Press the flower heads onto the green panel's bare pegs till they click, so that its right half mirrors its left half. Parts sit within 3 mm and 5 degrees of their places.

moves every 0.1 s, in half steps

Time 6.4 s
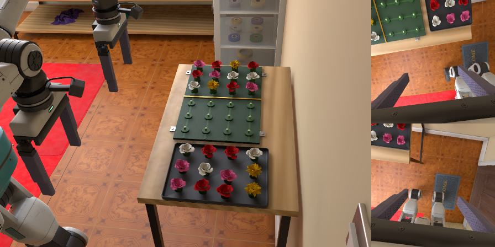C541 R418651392500600500481500402128e390595323 L438659485500600500480500402128e382591535

hold
B505500496
B516500484
B531499469
L506502497 B544498457
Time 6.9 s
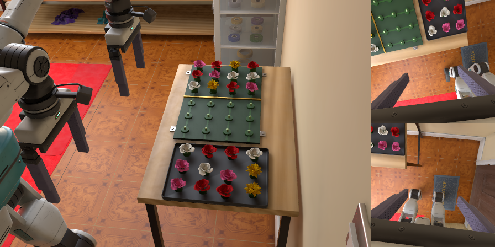C541 R425651384500600500474500403128e392595318 L451659476500600500474500403128e394591531

R503502495 L505502495 B553498449
B556497445
B553497447
B546498455
B535499466
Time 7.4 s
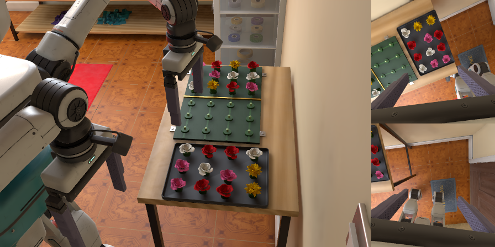C541 R445651357500600500456500410128e399595299 L487659443500600501456500410128e443591507

B520500480
L497498505
R497498505
hold
hold
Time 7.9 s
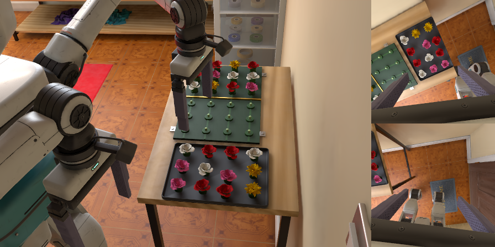C541 R446651355500600500454500411128e400595296 L490659440500600500454500411128e450591503

hold
hold
hold
hold
L494514503500490498494
L489528506499478496485
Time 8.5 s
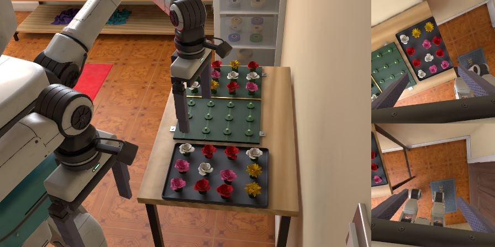C541 R446651355500600500454500411128e400595296 L490660440501600500457501410128e450592504

L488538510501472496500
L488542510501468494489
L486544511499468494500
L484542511499468494491
L486542511501468494500
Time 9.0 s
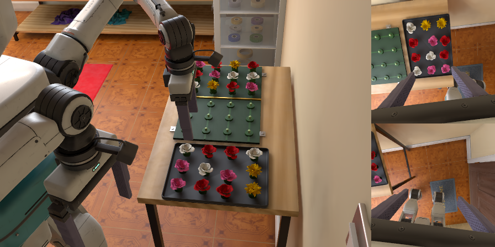C541 R446651355500600500454500411128e400595296 L486672443507600501488502401095e448596508

L486542511501468494492
L484544511499468494500
L484544511499466494491
L486542511501466496500
L486542511501468496491
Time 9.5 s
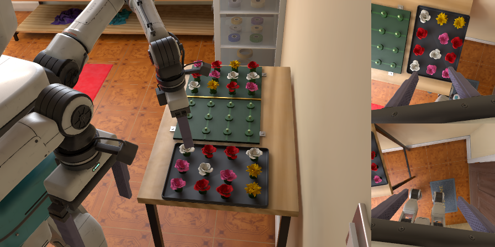C541 R446651355500600500454500411128e400595296 L482684446511599505520502402070e447600511

L486542511499468494500
L486542511499468494492
L489542508501468494500
L491544508501468494500
L491548508499478496500e514518498
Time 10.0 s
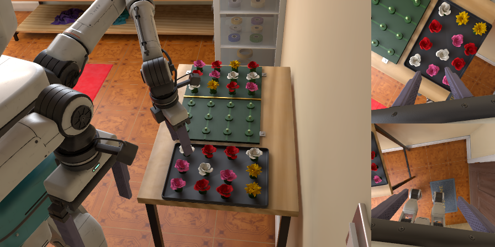C541 R446651355500600500454500411128e400595296 L478697448515599508548500412061e450602510

L491552508500490498500
L493550505
L496540501
L500522498
L500508500
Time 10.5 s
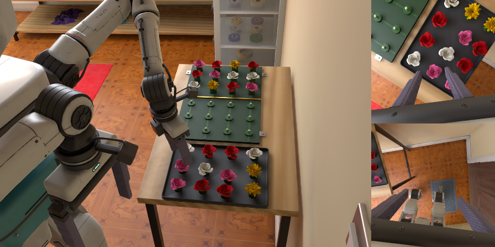C541 R446651355500600500454500411128e400595296 L477707449515598509550500414061e454606508

hold
hold
L500512498
L502528498
L502536498
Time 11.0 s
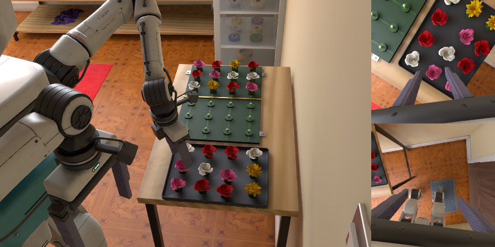C541 R446651355500600500454500411128e400595296 L477711449515598509550500413061e456606507

L502536498
L502532498
L501528496
L500518498
hold
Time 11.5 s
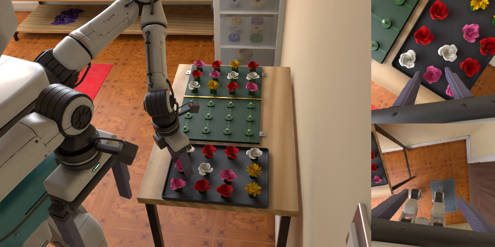C541 R446651355500600500454500411128e400595296 L477718448515598509550500413061e461608503

hold
L500498500500500500471
hold
L500500500
hold
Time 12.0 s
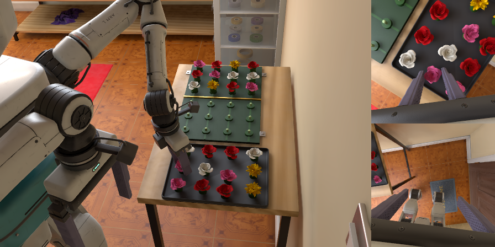C541 R446651355500600500454500411128e400595296 L477718448515598509550500413045e460608503

L500496500
L500480500
L500456502
L505432507500500500493
L516420520
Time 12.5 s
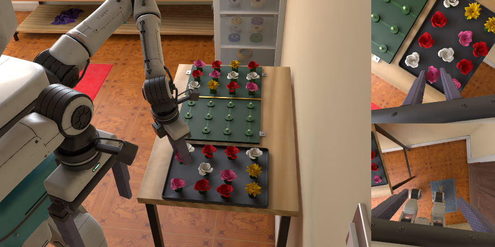C541 R446651355500600500454500411128e400595296 L478706449515598509550500413037e455606508

L536440544e443498543
L557470567e449492532
L569488579e459482520
L572496583e471478509
L572500583
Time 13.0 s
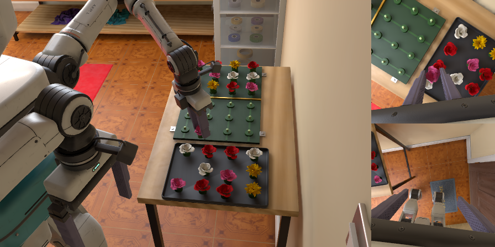C541 R446651355500600500454500411128e400595296 L495700468515599508550500414036e442604516

L571500581
L571498581
L569500581
L569500581
L569500581
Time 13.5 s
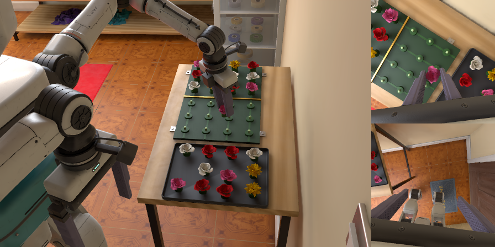C541 R446651355500600500454500411128e400595296 L515700491515599508550500414036e441607518

L571500581
L571500577e524546498
L558500565e525538493
L546500555e525522489
L544500551e529496481
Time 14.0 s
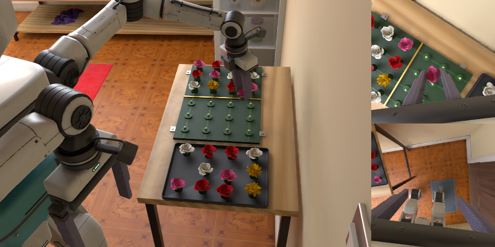C541 R446651355500600500454500411128e400595296 L530700510514599509550500414036e447618517

L543514547500500498500e537482471
L542534541e545492466
L530546529
L513548514
L503532504
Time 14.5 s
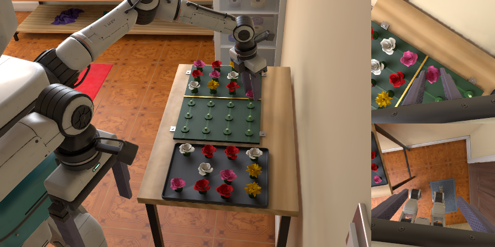C541 R446651355500600500454500411128e400595296 L538710518515599509550500414037e457617509

hold
L498502498500500500490
L498502500500500500490
L498500500500500500490
hold
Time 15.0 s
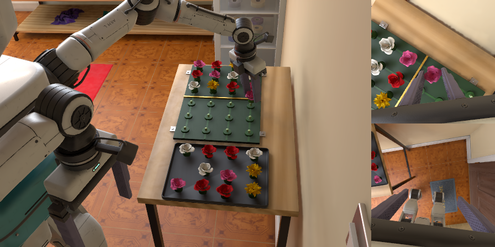C541 R446651355500600500454500411128e400595296 L538710518515598509550500413044e457617509

L500500500
hold
hold
hold
L498508502
L498516502500500502500
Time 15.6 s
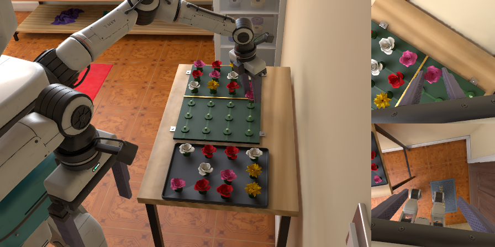C541 R446651355500600500454500411128e400595296 L538711518515598509550500413046e457618509

L498518502
L500514502
L500512500
L500514500
L500516500
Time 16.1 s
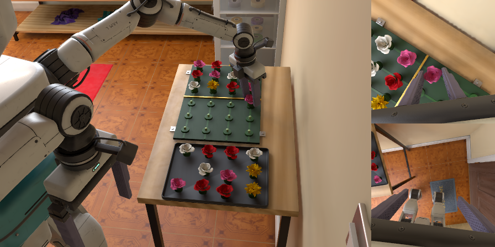C541 R446651355500600500454500411128e400595296 L538715518515599509550500414046e459619508

L500514500
hold
hold
hold
hold
L500504502
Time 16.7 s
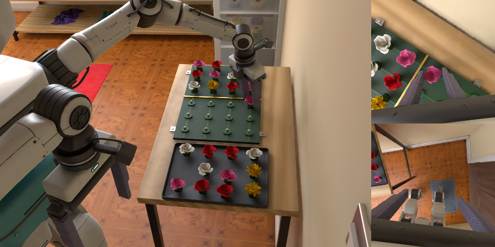C541 R446651355500600500454500411128e400595296 L537716518515599508550500414046e459619508

L500496502
L500494502
L500494502502500500500
hold
hold
L500498500500500500500
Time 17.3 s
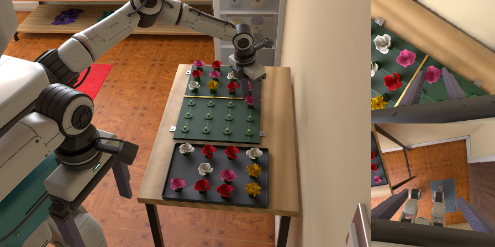C541 R446651355500600500454500411128e400595296 L537716518515599508550500414046e459619508

hold
hold
hold
L500500500
hold
hold
hold
L500500500500500500513
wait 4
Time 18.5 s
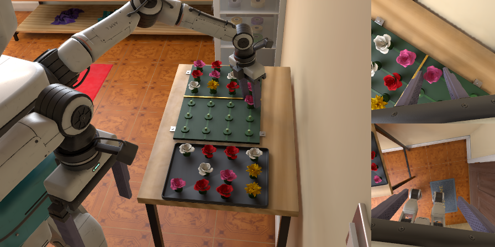C541 R446651355500600500454500411128e400595296 L538716518515599508550499414059e459619508

hold
hold
L498486500
L498464502502500500500
L497444492
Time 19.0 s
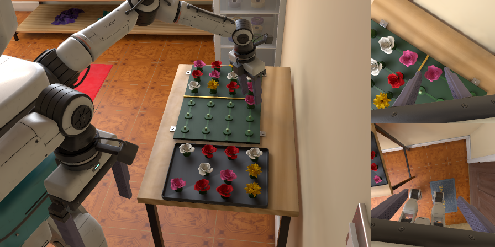C541 R446651355500600500454500411128e400595296 L537710518515598509550500414059e457618509

L492430477500500502500
L481442451499500504500
L468474424497500507500
L461496409496500509500
L461502405496500509500
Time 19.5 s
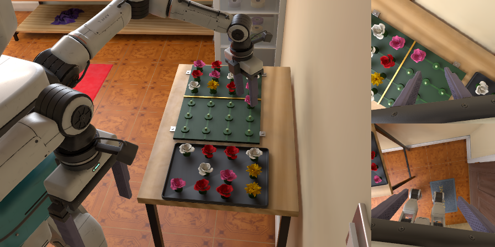C541 R446651355500600500454500411128e400595296 L531701502511599507550500414059e453614512

L460504404496500509500
L460504404495500507500
L462504403495500507500
L463502405493500507500
L463506407494502509500
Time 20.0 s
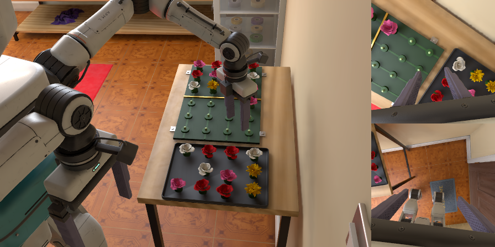C541 R446651355500600500454500411128e400595296 L519702473504600503550501414059e456608508

L464512411494502509500
L471520430495500507500
L482528456
L492522479
L497510494
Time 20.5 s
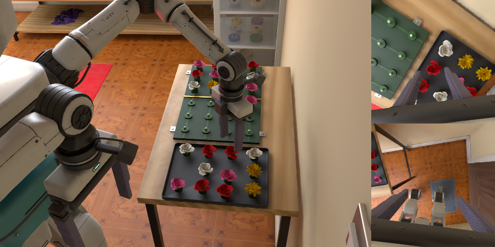C541 R446651355500600500454500411128e400595296 L514707460500600501550501413059e462605501

hold
hold
hold
hold
L502514500
L502530500
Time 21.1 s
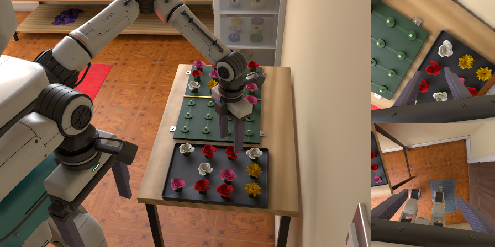C541 R446651355500600500454500411128e400595296 L514708460500600501550501413059e462606501

L502538498
L502538498
L502534498
L502530500
L502518500
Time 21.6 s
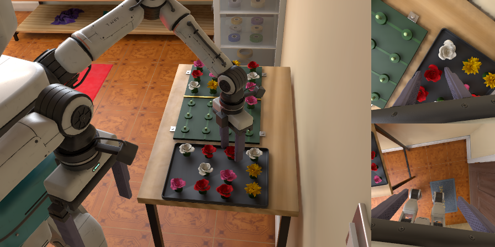C541 R446651355500600500454500411128e400595296 L514718459499600501550501413059e466609497

hold
hold
L500500500500500498471
hold
hold
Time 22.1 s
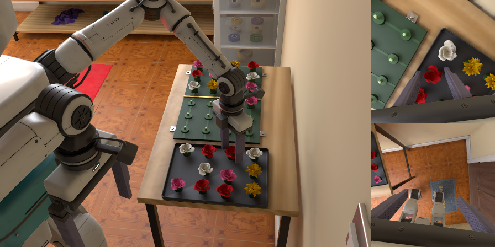C541 R446651355500600500454500411128e400595296 L514719459500600501550500413059e466609497

hold
hold
hold
L500496500
L500480500
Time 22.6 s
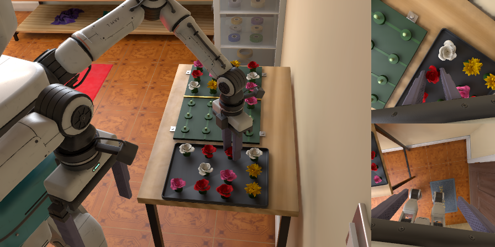C541 R446651355500600500454500411128e400595296 L515719459501600501550500413036e465609498

L498460502500500500492
L499436506
L501422516
L504438546
L508464578500500502504e463510541
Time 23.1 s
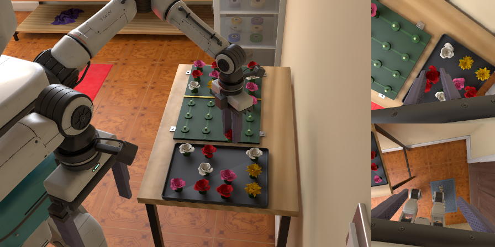C541 R446651355500600500454500411128e400595296 L515703464501600500550500413035e458606505

L509486596e459526546
L508496602
L508500602
L510502602
L508502602e479528520
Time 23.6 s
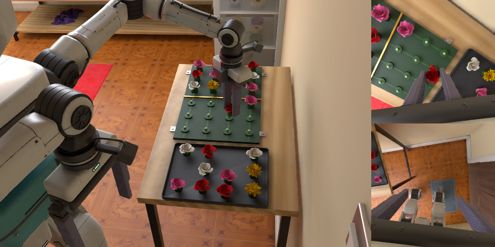C541 R446651355500600500454500411128e400595296 L517701489500600499550499413035e448617516

L508502602e484514513
L510500602e487506508
L508504598e497510505
L506522580e500520502
L506540556
